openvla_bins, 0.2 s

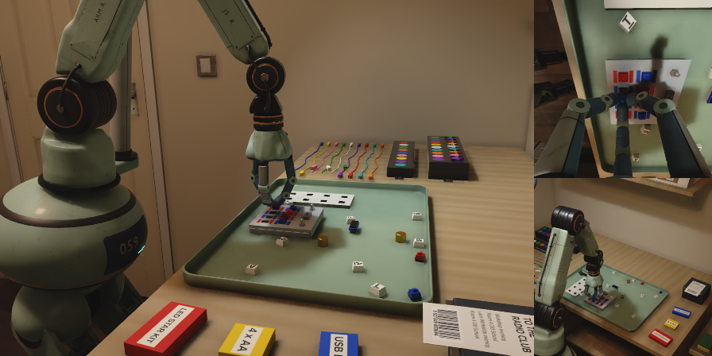R 9 46 939, 4 96 27, 66 18 -73, 7, tips 0 -15 146, 12 7 146, -6 3 144. Base. Camera 352, -4 -96 -27

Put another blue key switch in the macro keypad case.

129 135 130 128 128 128 0 128 128 128 128 128 128 128 128 128 128 128 128
